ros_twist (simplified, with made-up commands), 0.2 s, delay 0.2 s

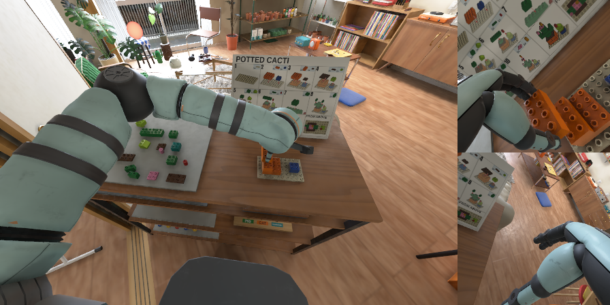R 448 -368 377, -7 3 -100, 90 -42 -8, 81, tips 13 -10 103, 18 89 104, 3 90 105. L 491 -69 98, 0 0 -100, -100 -1 0, 57, tips 13 -4 105, 20 -73 105, 5 -74 105. Base. Head 7 43. Camera 148 9 498, 62 9 -78, 12 -99 -2

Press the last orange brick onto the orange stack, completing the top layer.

right_twist: {linear: {x: 0.001, y: -0.002, z: 0.000}, angular: {x: 0.00, y: 0.00, z: 0.00}}
right_gripper: {position: 0.081}
right_thumb: {thumb_x: 0.000, thumb_y: 0.000, thumb_z: 0.000}
right_index: {index_x: 0.000, index_y: 0.000, index_z: 0.000}
right_middle: {middle_x: 0.000, middle_y: 0.000, middle_z: 0.000}
left_twist: {linear: {x: -0.001, y: -0.095, z: -0.054}, angular: {x: -0.02, y: -0.03, z: -0.04}}
left_gripper: {position: 0.043}
left_thumb: {thumb_x: 0.000, thumb_y: 0.000, thumb_z: 0.000}
left_index: {index_x: 0.000, index_y: 0.000, index_z: 0.000}
left_middle: {middle_x: 0.000, middle_y: 0.000, middle_z: 0.000}
cmd_vel: {linear: {x: 0.000, y: 0.000}, angular: {z: 0.00}}
head: {pan: 0.00, tilt: 0.00}
